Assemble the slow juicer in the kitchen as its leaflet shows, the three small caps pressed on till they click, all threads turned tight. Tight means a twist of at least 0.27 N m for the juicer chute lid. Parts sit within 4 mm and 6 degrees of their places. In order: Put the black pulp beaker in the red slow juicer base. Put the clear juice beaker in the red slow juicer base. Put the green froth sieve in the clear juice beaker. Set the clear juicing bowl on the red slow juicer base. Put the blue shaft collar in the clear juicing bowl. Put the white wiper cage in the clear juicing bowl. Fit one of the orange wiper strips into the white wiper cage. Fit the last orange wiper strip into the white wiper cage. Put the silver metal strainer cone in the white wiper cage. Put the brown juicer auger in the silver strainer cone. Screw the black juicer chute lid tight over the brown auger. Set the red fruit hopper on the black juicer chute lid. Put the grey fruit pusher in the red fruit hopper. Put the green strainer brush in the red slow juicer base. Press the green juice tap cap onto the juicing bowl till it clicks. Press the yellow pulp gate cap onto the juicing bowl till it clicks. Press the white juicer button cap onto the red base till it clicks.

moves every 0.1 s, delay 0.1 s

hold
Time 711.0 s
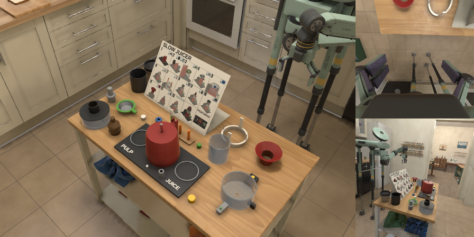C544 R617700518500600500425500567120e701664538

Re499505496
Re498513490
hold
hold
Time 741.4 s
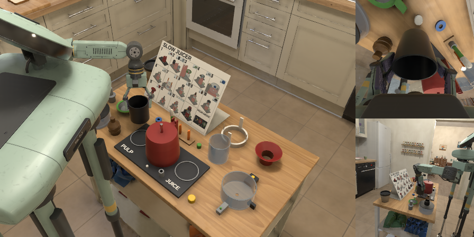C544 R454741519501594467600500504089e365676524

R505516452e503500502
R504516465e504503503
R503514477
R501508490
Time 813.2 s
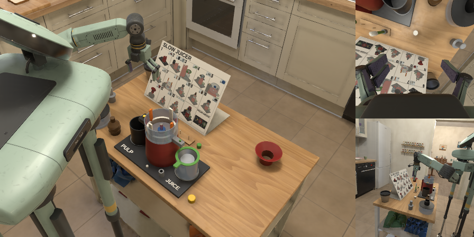C544 R459716547505600504410503543118e370675527

R489513552502492499500
R489513552503492500500
R489513551503493500500
R489513552503492500500
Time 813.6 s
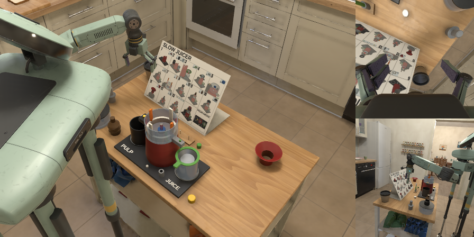C544 R454721569505600506405503532118e370679528

R488513553503492500500
R490514552503492500500
R492515552503492500500
R497518552503491500500
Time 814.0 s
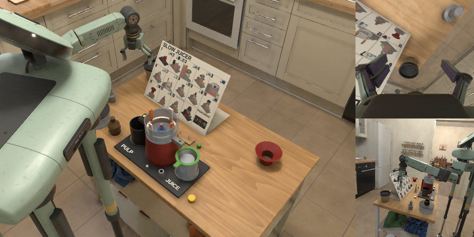C544 R449726590504599509402502522118e375681531

R504520549503491500500
R517524542504491500500
R528526533504491501500
R536527522504491501500
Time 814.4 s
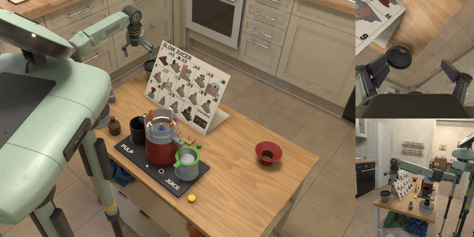C544 R449735610503599512400502509118e387686536

R538527514504492501500
R530524508503494501500
R519518504502496501500
R509511501502498500500
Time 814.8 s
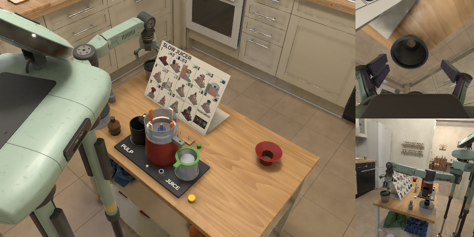C544 R462745617500599516400500498118e404691539

hold
hold
hold
R501505500
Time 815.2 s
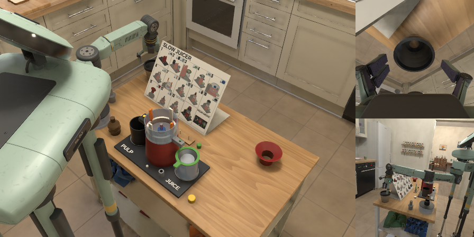C544 R464748618499598517400500496118e405692539

R501510500
R501514500
R501515500
R501513500
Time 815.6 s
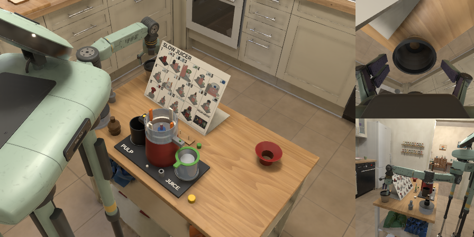C544 R464751618499598517400500496118e405693540

R500510500
hold
hold
hold
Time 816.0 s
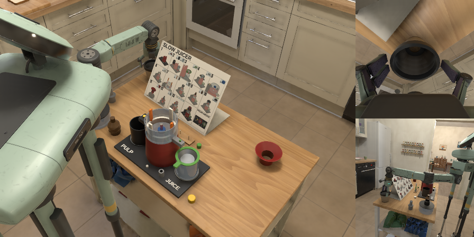C544 R465755618499598517400500496118e405695540

R500500500500500500475
hold
hold
hold
hold
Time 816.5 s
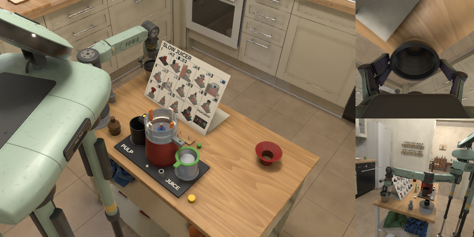C544 R464755618499598517400500496106e405695540

hold
hold
hold
hold
hold
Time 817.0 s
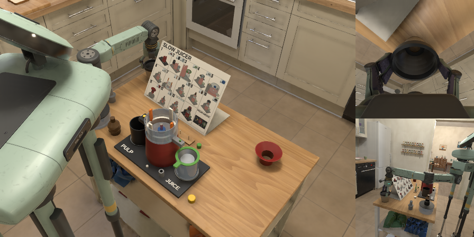C544 R464755618499598517400500496099e405695540

R500492500
R498482499
R490468495
R479460490499501501500
R471456486
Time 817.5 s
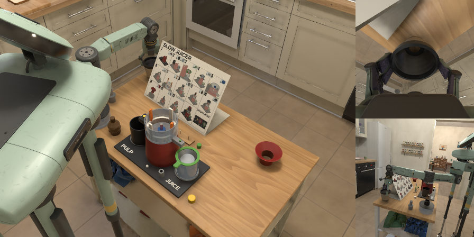C544 R463749617499598518400500496099e403692539

R470457481499501501500
R474459471
R483461462e467481489
R493466455498500501500
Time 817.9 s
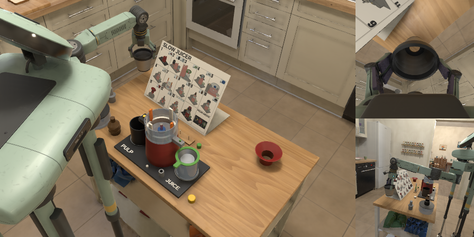C544 R453733611499598518400499497099e388682536

R502472451
R508476449
R511478447
R513479447499500500500
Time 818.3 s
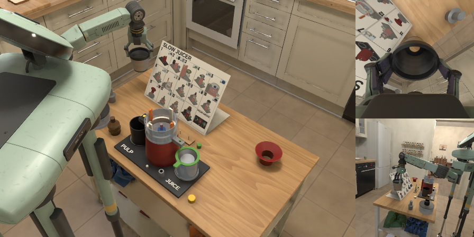C544 R452718589498599517400498498099e378675531

R514480447
R514480446
R514480447
R514480447
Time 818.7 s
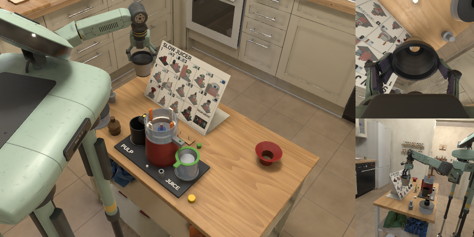C544 R457710567498599517400498498099e376668527

R514480447
R514481447e507485495
R514481447500500500500e509485496
R514482445
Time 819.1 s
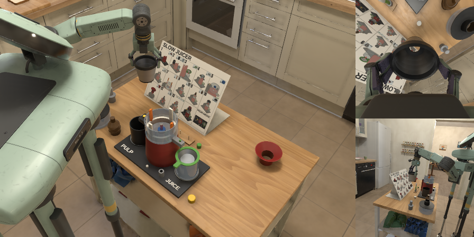C544 R463702546498599517400498498099e377661524

R515483444
R514486445499500499500e520495504
R514487444e524498506
R514489445e526492502
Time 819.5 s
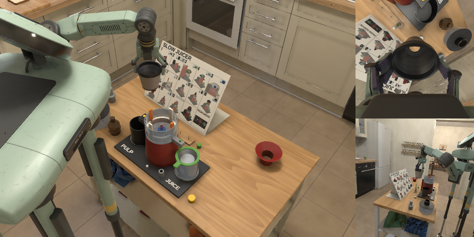C544 R469695523498598518400499497099e383655523

R514490445e532492502
R514491444499499500500e536493503
R514494443e542496504
R514496444500499499500e542493500
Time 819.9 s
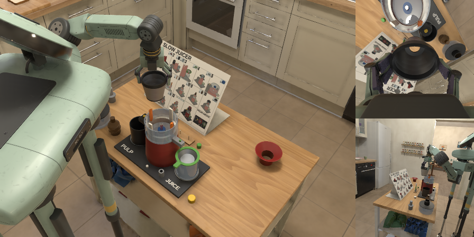C544 R475691501499598518400499497099e395652524

R512499448e544499501
R509504463e533501500
R506508477e520501500
R503506490
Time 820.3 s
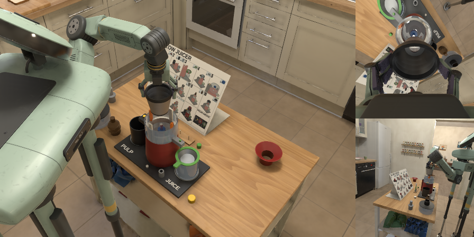C544 R480691482499598518400500496099e412651525

hold
hold
hold
R500507500
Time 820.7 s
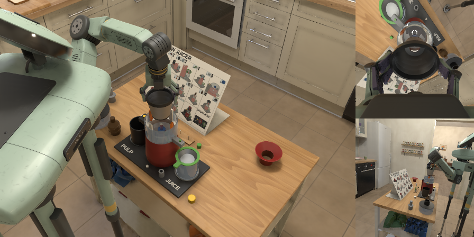C544 R481693478499598518400500496099e414651524

R500515499499500499500
R499522499
R499525500e501511507
R500527501e508518510
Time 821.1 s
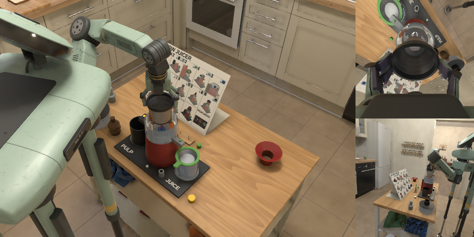C544 R481698478500599517400501496099e413652526

R500527500500500500500e512524512
R500526500e510521510
R500522500e505513506
R500516499
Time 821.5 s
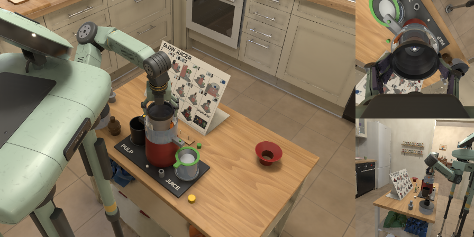C544 R481709478500599517400500496099e417661530

R500512499
R500509500
R500508500
hold
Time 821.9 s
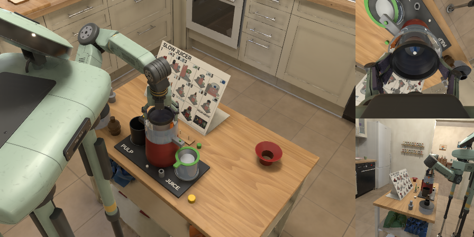C544 R481716478500599517400501496099e417663531

hold
R500501500
hold
R500501500500500500513
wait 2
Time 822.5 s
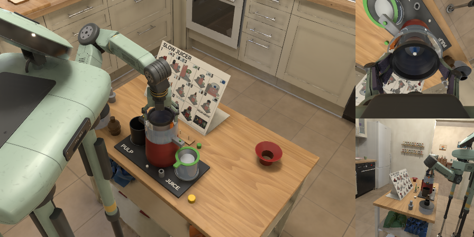C544 R481716478500599517400500496101e417663531

hold
hold
hold
R500493500
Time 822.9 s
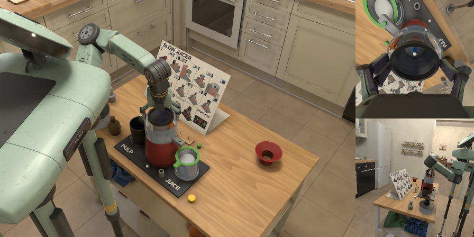C544 R481716478500599517400500496112e417663531

R500484500
R500473501499500500500
R498467502497500500460e494496498
R487466509494500500460e480506504
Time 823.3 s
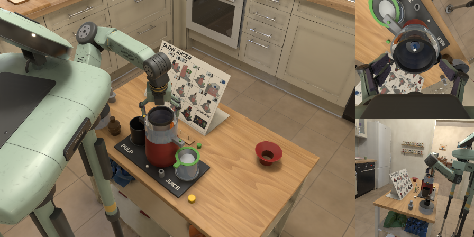C544 R481709478500599516400501496112e416661530

R475472516490500500460e466518510
R465488524489500500460e447523510
R460506527490500500460e435522504
R457518528492500501460e425517494
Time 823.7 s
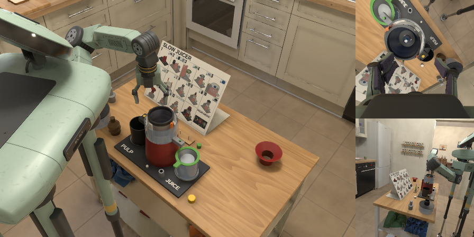C544 R470700485501600503400501496089e403666533

R459521527492500501460e426512485
R460522527493500501464e430513480
R461521526493500500500e434510473
R460522526493500500500e438511469
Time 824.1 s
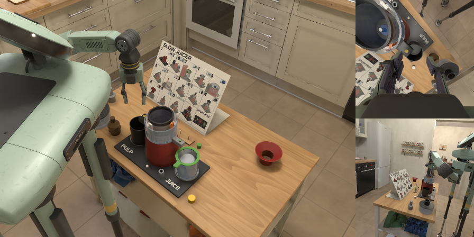C544 R453709496501600492400500497053e373673528

R460522526493500500500e446510466
R460524527493500500500e452508464
R463526525493500501500e463510470
R466531523492500501500e471517477
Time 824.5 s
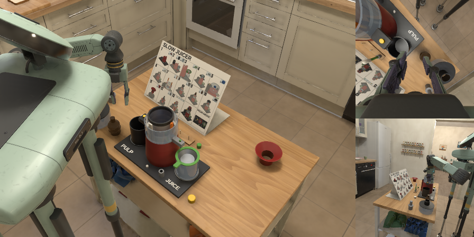C544 R436719507502598481400501496040e349678513

R471537520492500500500e477513479
R479541514493500500500e484514486
R486541509494500501500
R494532504496500500500
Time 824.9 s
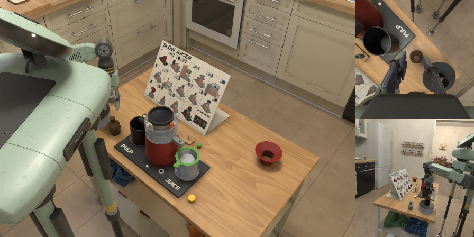C544 R425734514502595469400501496040e339684505

R498523502497500500500
R500511500
R500504500
hold
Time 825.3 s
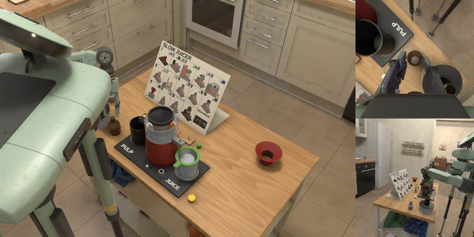C544 R424742514502594465400501496040e338690505

hold
R500506501
R500512502
R500517501
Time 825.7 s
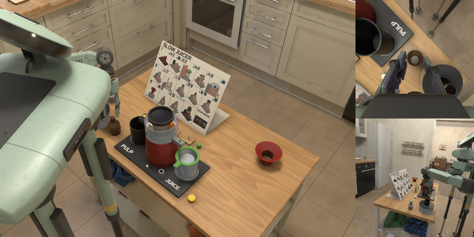C544 R424743515502594466400500496040e338690505

R500518500
R500516500
R500511500
R500505500
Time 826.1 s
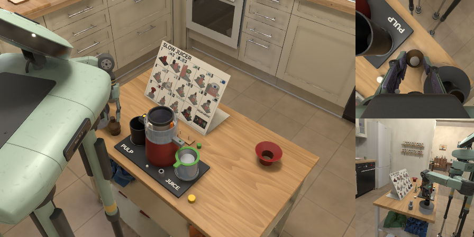C544 R424751515502594466400500496040e338694505

hold
hold
R500500500500500500475
hold
hold
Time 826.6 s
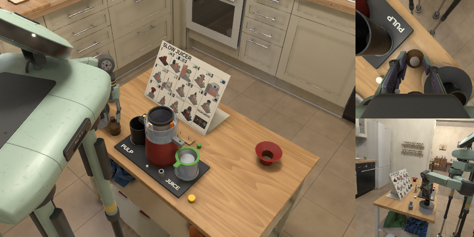C544 R424752515502594466400500496038e338694505

hold
hold
hold
hold
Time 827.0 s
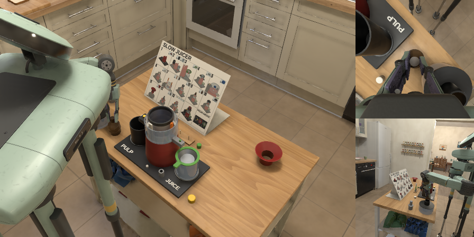C544 R424752515502594466400500496021e338694505

hold
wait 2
R500492500500499500500
R500481500
R501467500500498500500
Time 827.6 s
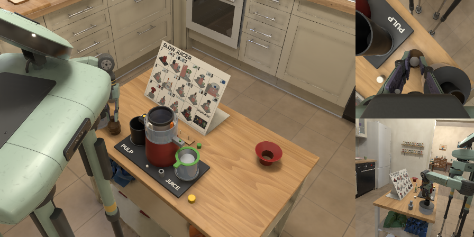C544 R424750515502594466400500496021e338694505

R502456499500497500500
R506449497500497500500
R512448493499497500500e510474504
R519448489499496500500e516472508
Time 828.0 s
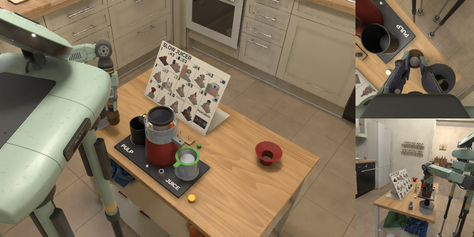C544 R425734514503594466400500492021e339685504

R525453487499496500500
R531456483500496500500
R535461481500496500500
R539463479499496500500e530472514
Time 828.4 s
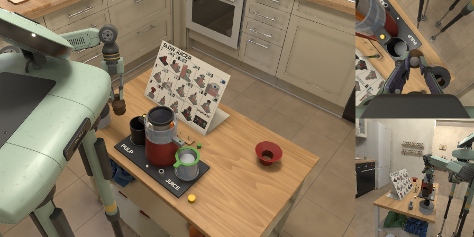C544 R437712508505594467401500486021e346672508

R539464479499497500500e534484521
R539465479499497499500e536488521
R539465479500496499500e539491522
R538466479500496500500e542493523
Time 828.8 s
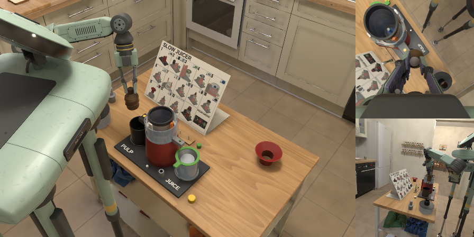C544 R451699501506594467402500482021e360663515

R539466479499496500500e546493521
R539469477499496499500e549496520
R539474474500496499500e553500519
R536489471500496499500e549506518
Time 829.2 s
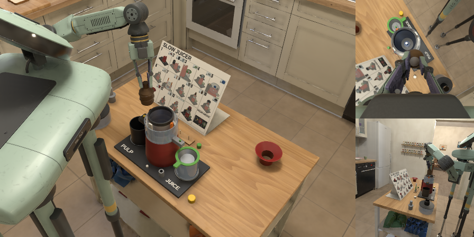C544 R469684491508594467403500476021e379660524

R531505470499496500500e540507513
R519514476499496500500e522505507
R509516485e508504503
R503510493
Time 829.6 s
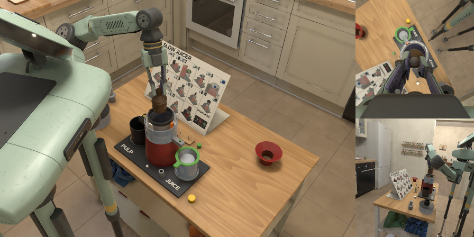C544 R480685480509594467404499471021e396661530

hold
hold
hold
R499509501
R499518501
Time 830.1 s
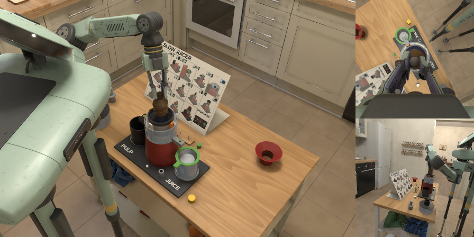C544 R481687479510594467404500471021e396662530

R499525500
R500527500
R500526500
R500522500e496511505
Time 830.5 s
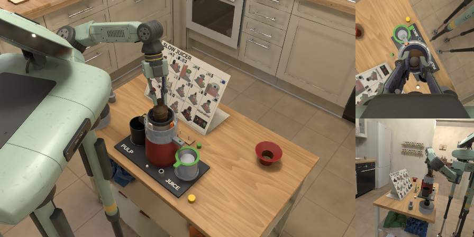C544 R481697479510594467404500471021e394665531

R500515500e498509504
R499512500e498507503
R500512500e498505502
R500514500e498506502
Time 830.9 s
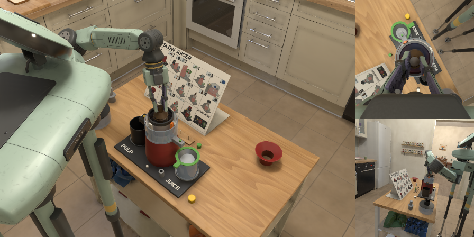C544 R481704479510594467404500471021e393669533

R500513500e498506502
R500510500
R500506500
hold
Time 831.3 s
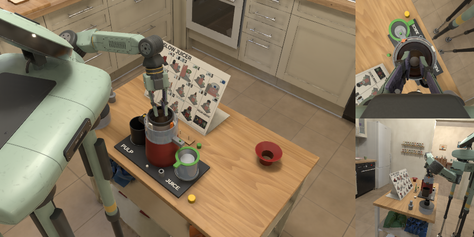C544 R481709479510594467404500471021e393671533

hold
R500501500501500500511
hold
hold
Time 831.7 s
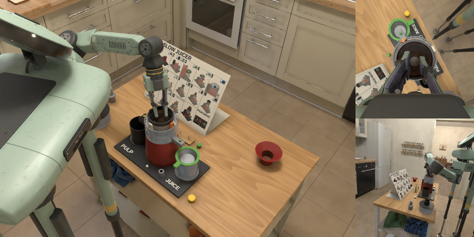C544 R481710479510594467404500471021e393671533

hold
hold
hold
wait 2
R500492500
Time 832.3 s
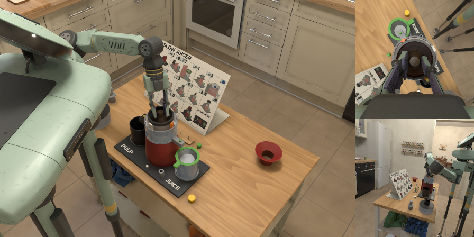C544 R481710479510594468404500471032e393671533

R500483501
R498473502
R493471505501500500536
R479484515503500501500e481499496
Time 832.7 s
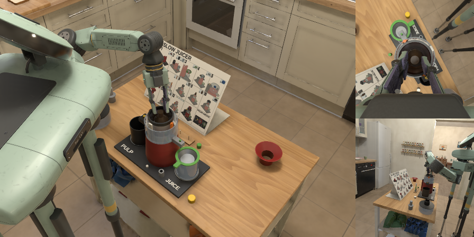C544 R480704479510594468404500471032e393668532

R465503525505500502500e465512497
R458517530505500502500e456522496
R457522530505500502500e454525493
R457524530505500502500
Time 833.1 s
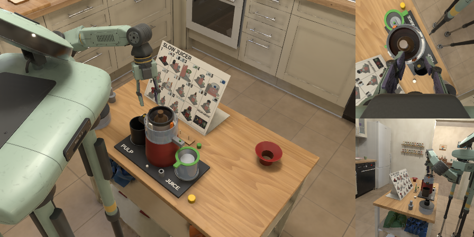C544 R470701486509596472404501470048e381672530

R457524530505500502500
R457524530505500502500e450512476
R457524530505500502500e450507470
R456524531505500502500e451501463
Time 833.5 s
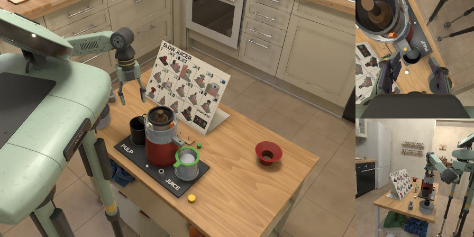C544 R453711498508597479405501470068e361681524

R458524530505500502500e458497461
R458524530505500502500e461498460
R457523530506500502500e466505463
R459523529506500502500e471502464
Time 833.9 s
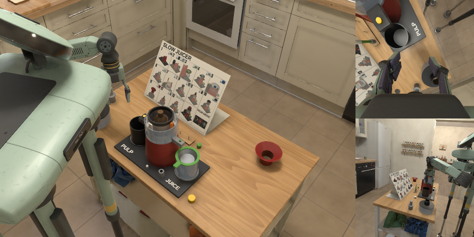C544 R433722512505599486405501470068e342682508

R458523530506500502500e475504465
R458523530505500502500e479511470
R458523530505500502500e482518474
R460524529505500502500
